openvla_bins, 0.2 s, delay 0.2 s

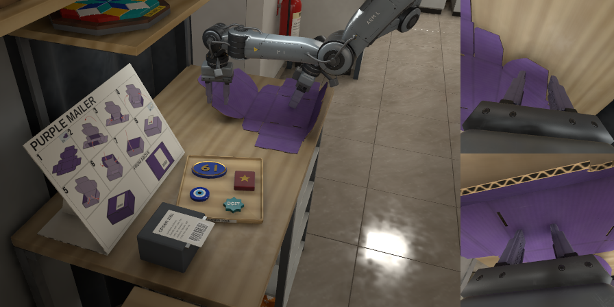R 226 -187 1561, -33 71 62, -29 55 -78, 50. L -40 -176 1443, -1 81 59, -99 -9 11, 44. Base. Camera 771, 1 -81 -58

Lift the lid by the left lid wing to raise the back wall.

128 128 128 128 128 128 135 152 125 111 129 138 136 114 128 128 128
